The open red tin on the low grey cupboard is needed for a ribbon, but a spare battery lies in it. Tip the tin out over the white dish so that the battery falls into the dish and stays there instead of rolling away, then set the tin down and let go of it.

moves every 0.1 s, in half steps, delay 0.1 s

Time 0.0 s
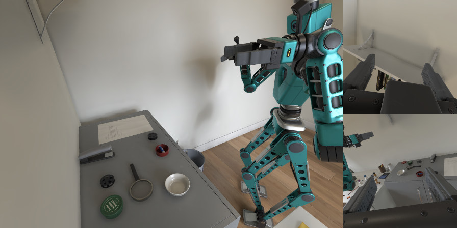C529 R581544483437507422424516563094e647605541 L536519361401510505495503400094e614581339

hold
Le493504505
Le484508513
Le478510518
L499502502e478512518
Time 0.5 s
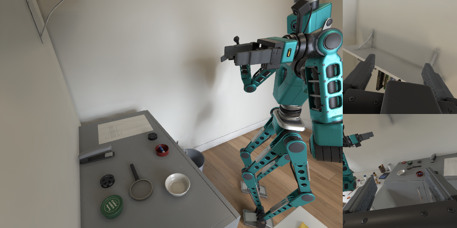C529 R581544483437507422424516563094e647605541 L537519361401510505495503400094e611583342

L495510506493504499500e487510513
L490520512485510496500
L483532517478516495500
L480540522474520494500
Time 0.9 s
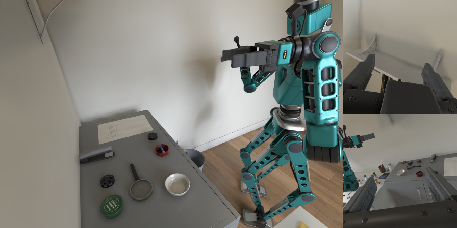C529 R581544483437507422424516563094e646605541 L534523363401512511488493401094e610585344

L479542526471520492500
L477542528471520492500
L477544528469522493500
L479546529469522493500
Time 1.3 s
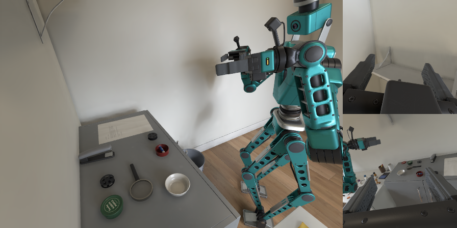C529 R581544483437507422424516563094e646605541 L529532369405522523472472408094e613585343

L479546529471520492500
L479544529471520492500
L479544529471522492500
L478544531469522493500
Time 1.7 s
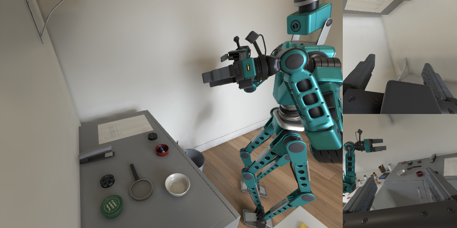C529 R581544483437507422424516563094e646605541 L525542376411534531456455422094e614582340

L478546531471520494500
L479546529471520494500e488482496
L479544529471522492500e484474492
L479544529471522492500e484466487
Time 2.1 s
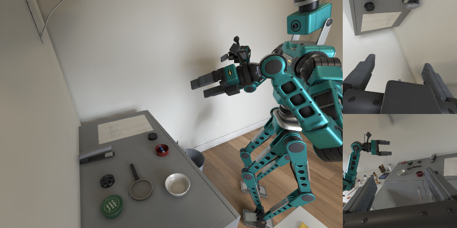C529 R581544483437507422424516563094e647605541 L520551382417544535444443440094e613579338

L479546529469520493500
L479544529469520493500
L479544526471522492500
L479544526472522493500
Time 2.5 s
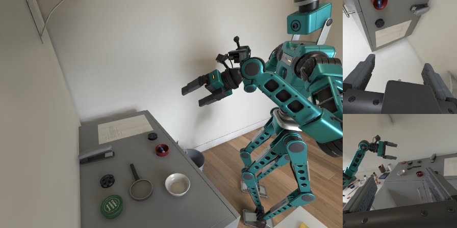C529 R581544483437507422424516563094e647605541 L515562389428559536431435467094e608567334

L480544525471520494500e473452496
L481544523469520493500e464474509
L480544522471520492500e457498521
L478546524471522492500e454516532
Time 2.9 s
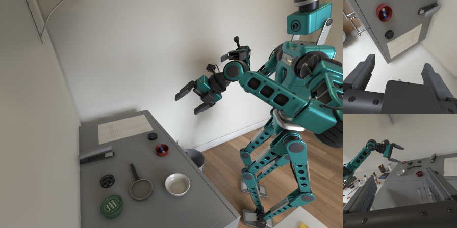C529 R581544483437507423424516563094e647605541 L510572394436570532424435493094e600561336

L480546522469522493500e454524537
L481544520469522493500e456522539
L479546519471520492500
L479544516471520492500
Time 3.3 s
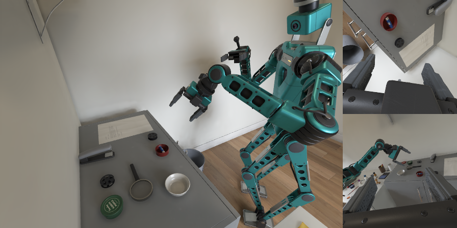C529 R581544483437507423424516563094e647605541 L506581398445579525422440518094e593564342

L480544515469520493500
L481544513471520494500
L481544510471522494500
L481542508469522493500
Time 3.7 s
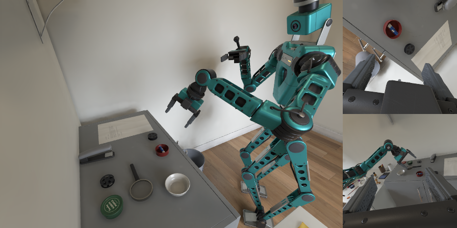C529 R581544483437507422424516563094e646605541 L502591401452587515424451542094e585567351

L482542506469520493500
L482542506469520493500
L480542502469520493500
L483542499471520492500
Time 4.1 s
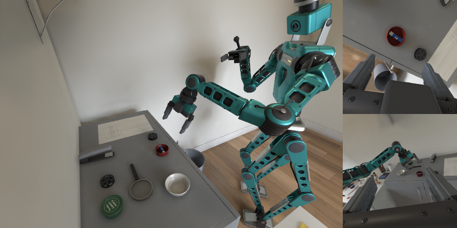C529 R581544483437507422424516563094e646605541 L498600402459591501430468564094e579568359

L484540497472520493500
L483540496471520494500
L485536493471520494500
L486530491477518494500
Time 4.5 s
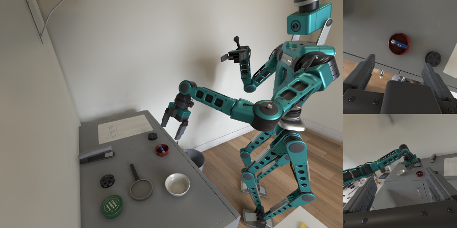C529 R581544483437507422424516563094e646605541 L493610401463592485442490581094e573569367

L491526492483512496500
L494518495487508497500
L497510497491506498500
hold
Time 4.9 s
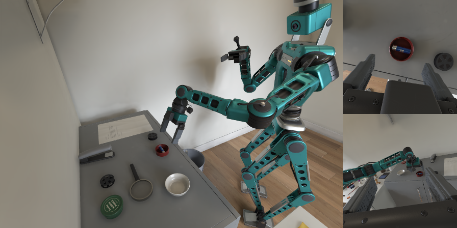C529 R581544483437507422424516563094e646605541 L492614400464591478448500585094e572569370

hold
hold
L493512497502510501491
L485524490502518501500
L483532489502520501500
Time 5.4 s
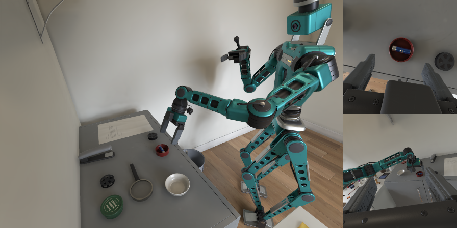C529 R581544483437507422424516563094e646605541 L491616399463591480452500588090e573569369

L481536492500520500500
L482536493500514500500
L485536496
L488532496
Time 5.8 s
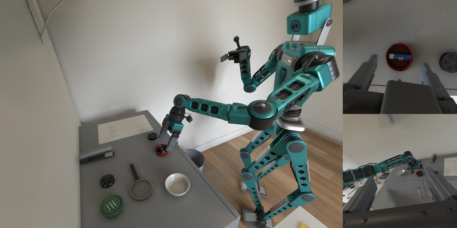C529 R581544483437507422424516563094e646605541 L487624398461591485463500593085e573571371

L488526496
L490518497
L494512498500500500470
L497506500
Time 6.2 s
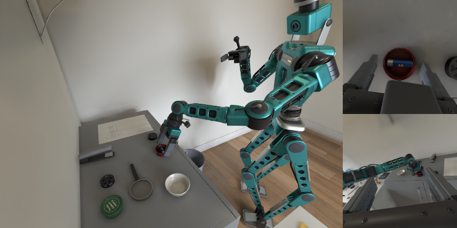C529 R581544483437507422424516563094e646605541 L484629397461591485463500593085e572572373

L497504500
hold
L500500500
hold
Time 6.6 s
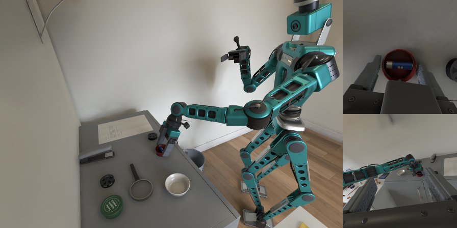C529 R581544483437507422424516563094e646605541 L484630397461591485463500593068e572572374

hold
hold
hold
L500476500
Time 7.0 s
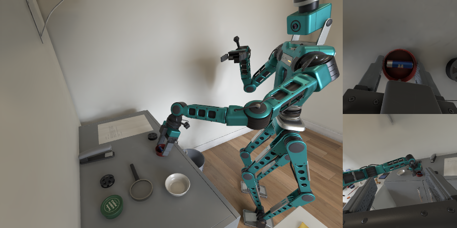C529 R581544483437507422424516563094e646605541 L484630397461591485463499593063e572572374

L500454500503496500500
L500448497508486499500
L502454494514474499500
L501464493517468498500
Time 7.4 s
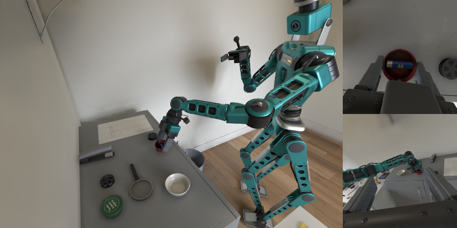C529 R581544483437507422424516563094e646605541 L484622396461591486459497591063e572569372

L502472494518466497500e498496506
L502478491518466497500
L502484488517468495500
L503484487517468498500
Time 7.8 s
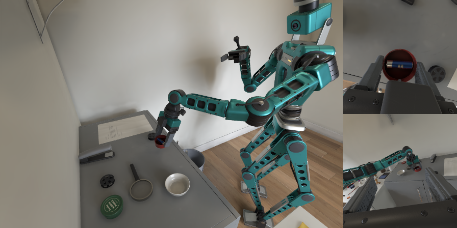C529 R581544483437507422424516563094e647605541 L485615394467594490435486575063e571567372

L503486487517466498500
L504488483518466497500
L505490481518468497500
L506492479518468497500
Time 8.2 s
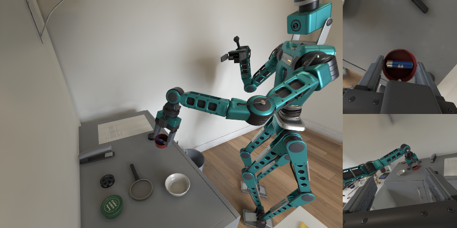C529 R581544483437507422424516563094e647605541 L485612392471595494420479556063e571567371

L506494477518466497500
L506494474517466498500
L506494471517468498500
L508496471518468497500
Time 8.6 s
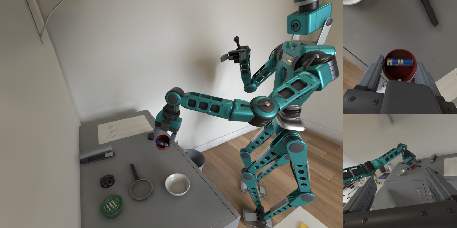C529 R581544483437507422424516563094e647605541 L487611387474596500408475531063e572566368

L508500468517468495500
L508500468517468495500
L508500465518466497500
L509500464517466498500
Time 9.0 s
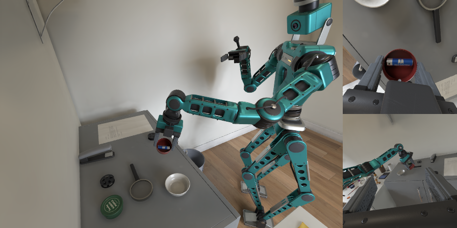C529 R581544483437507422424516563094e647605541 L488610380476597507403475504063e574566365

L509502464517468498500
L508502462518468497500
L509504461518466497500e514508483
L509504461517466498500e517510483
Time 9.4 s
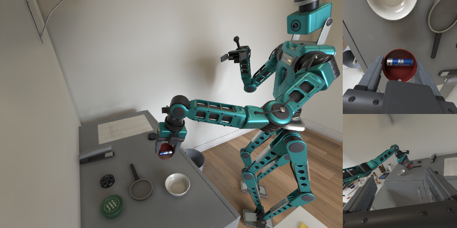C529 R581544483437507422424516563094e647605541 L490611371475596515406479473063e578567359

L509504461517468498500
L509504461518468497500
L510506462518468497500
L509508464517466498500
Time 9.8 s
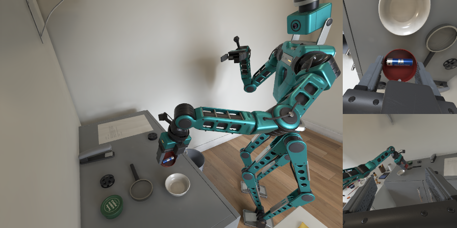C529 R581544483437507422424516563094e647605541 L492612362472594521416487448063e581568355

L508508465515466497500
L507508469515470497500
L506508474514476499500
L505506481511482499500
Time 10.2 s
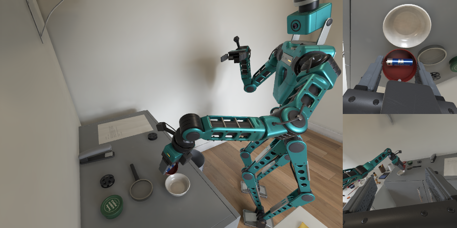C529 R581544483437507422424516563094e647605541 L494613355469592524429495430063e584569353

L503504487507486498500
L502502494504492498500
hold
hold
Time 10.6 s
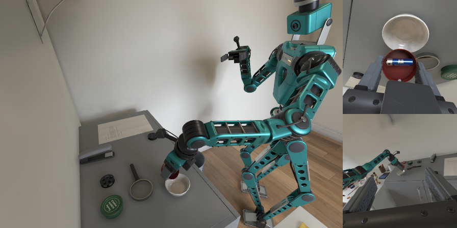C529 R581544483437507422424516563094e647605541 L495615352467591527437500422063e585569352

hold
L500500500507500511500
L503500500516500521500
L505502497521500528500
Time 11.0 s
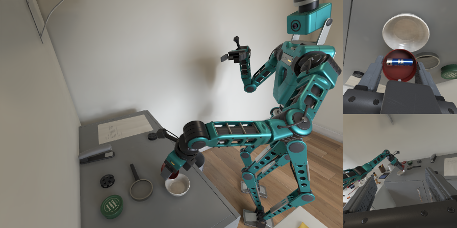C529 R581544483437507422424516563094e647605541 L495615352463588530437500422063e589571349

L504502498523500529500
L503502500523500529500
L501502498523500529500e535538498
L501504498524500530500
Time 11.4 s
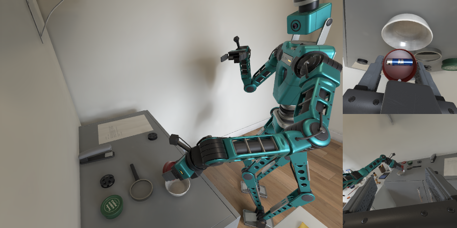C529 R581544483437507422424516563094e647605541 L496615352447574542437499422063e597575345

L499504502524500527500
L499504502523500526500
L499504502519500524500
L500502500516500521500
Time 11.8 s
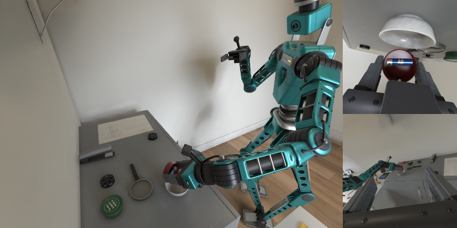C529 R581544483437507422424516563094e646605541 L496616352432550554437500422063e602585349

L500500500515500520500
L501500498515500520500
L503500497515500517500
L504498498515500517500
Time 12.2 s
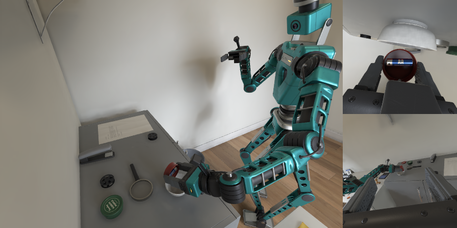C529 R581544483437507422424516563094e646605541 L496616352427534559437500422063e602588351

L504498498515500517500
L505500497513500519500
L505500497513500519500
L503498497513500516500
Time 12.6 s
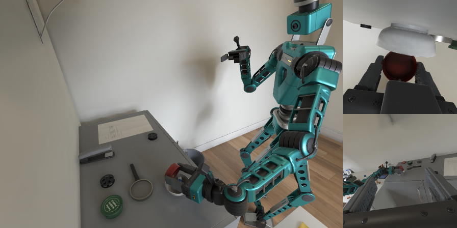C529 R581544483437507422424516563094e646605541 L497616351423515562437499422063e600591355

L503496497511500512500
L503496500506500508500
hold
hold
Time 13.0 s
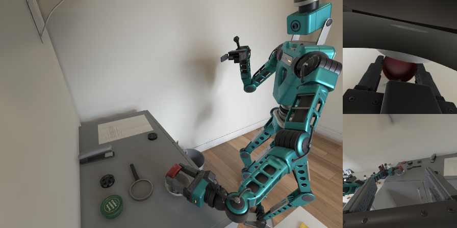C529 R581544483437507422424516563094e646605541 L497615351422505562438500422063e598591357

L495488503497502500500
L491474508493504499500
L490472510483510502500
L491478511475516503500
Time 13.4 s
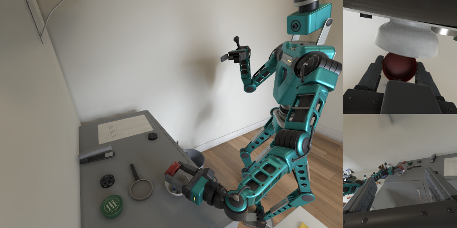C529 R581544483437507422424516563094e646605541 L496611352423507564436496423063e598589355

L491482511471518504500
L496488512469518506500
L496490512469518506500
L494492513468518505500
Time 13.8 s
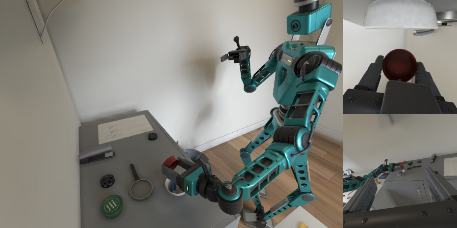C529 R581544483437507422424516563094e646605541 L495608354432520571427478436063e593583354

L496492515468518505500
L496494517469518503500
L495494519468520505500
L495496519468520505500
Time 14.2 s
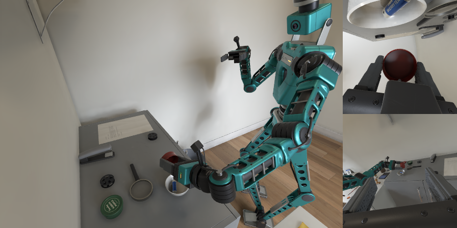C529 R581544483437507422424516563094e646605541 L493607358441535573420462454063e590578353

L495496522469518503500
L494496523471518504500
L494498526469518506500
L494498526468518505500
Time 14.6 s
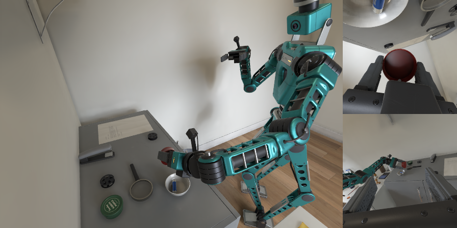C529 R581544483437507422424516563094e646605541 L492606362449549571417452473063e588576353

L494498526468518505500
L494498529469520506500e487496513
L493500531471520504500
L492500532469518503500
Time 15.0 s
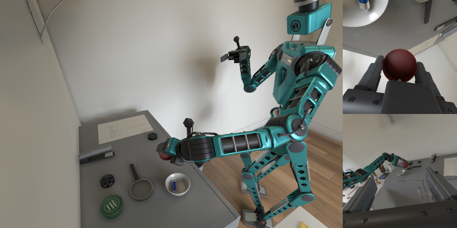C529 R581544483437507422424516563094e647605541 L491605368457563564417445498063e585574354

L493500533468518505500
L493500533469518506500
L492502532469518506500
L492502532468518505500
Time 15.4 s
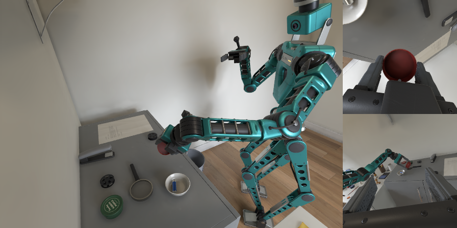C529 R581544483437507422424516563094e647605541 L490606375462576553420444523063e583573357

L493502531469518503500
L493502531471520504500
L493504531469520506500
L494506529468518505500
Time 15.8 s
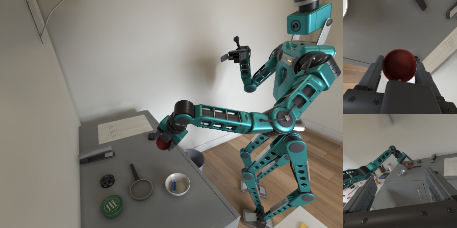C529 R581544483437507422424516563094e647605541 L488606382466586539427450547063e579571360

L493506528468518505500
L493508525469518506500
L494508526469518506500
L494510523469518503500
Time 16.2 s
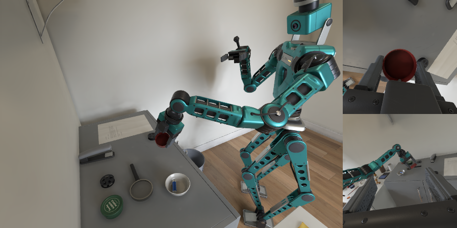C529 R581544483437507422424516563094e647605541 L486608388467592522437461568063e576570364

L495512522469518503500
L495514519468518505500
L497518516469520506500
L497522516469520506500
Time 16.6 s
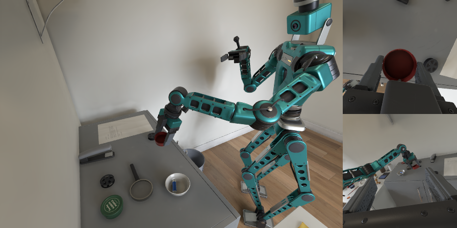C529 R581544483437507422424516563094e647605541 L485610393465594504449478583063e574569368

L496530515471518504500
L496540515473516504500e498518524
L498550509482510503500
L499554504490504502500
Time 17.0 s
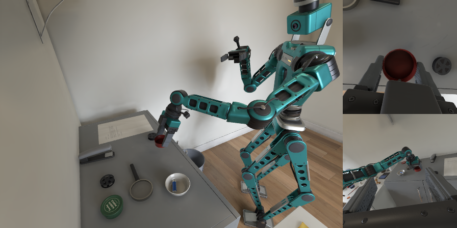C529 R581544483437507422424516563094e647605541 L484618396461591487463497593063e573573373

L499546502
L502538501
L501530498
L500520500
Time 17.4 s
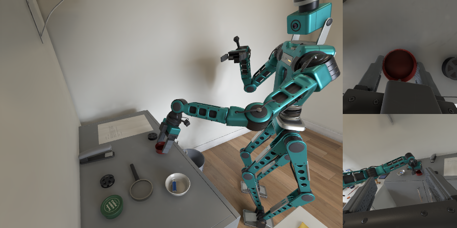C529 R581544483437507422424516563094e647605541 L484628397460591485463500593063e574576375

L500508500
L500502500
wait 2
L500502500500500500513
hold
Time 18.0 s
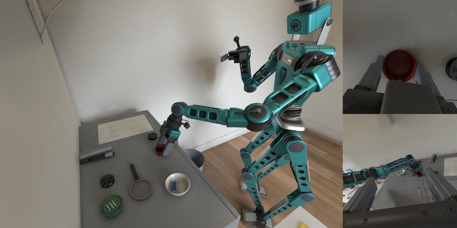C529 R581544483437507422424516563094e647605541 L484630397460591485463499593063e574576376

hold
hold
hold
L500498500
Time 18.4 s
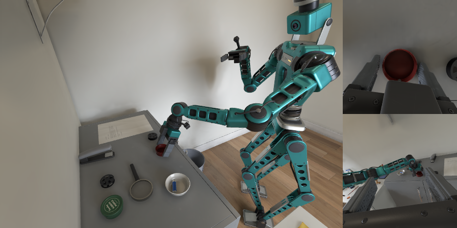C529 R581544483437507422424516563094e647605541 L484630397460591485463499593076e574576376

L504490501500500500518
L509476502
L516462505
L521448509
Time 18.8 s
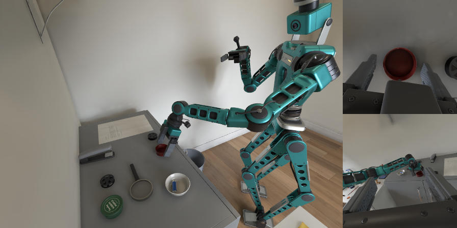C529 R581544483437507422424516563094e647605541 L485628397460591485463499593093e574576374

L524438509
L525432510
L525430510e500488484
L525430510
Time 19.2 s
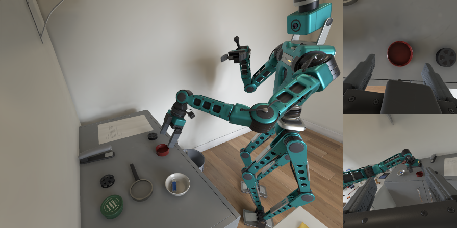C529 R581544483437507422424516563094e647605541 L490615399460590485463499593094e575572369

L524438509
L518448507
L512466504
L506486502
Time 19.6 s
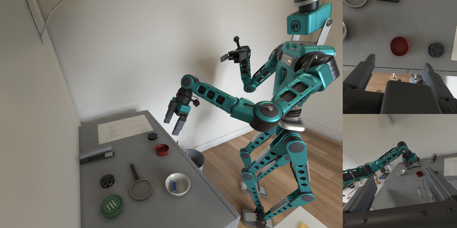C529 R581544483437507422424516563094e646605541 L496600401460590485463499593094e574569366

hold
hold
hold
hold
